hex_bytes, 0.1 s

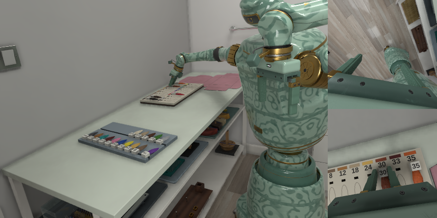R 15 443 1795, -42 88 24, 52 1 86, 29. L 282 240 645, 4 100 1, -26 0 97, 110. Base. Camera 490, -3 33 94, 100 10 0

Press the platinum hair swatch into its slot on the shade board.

8157FC7D7800800800A9B800800800800800800000800800800
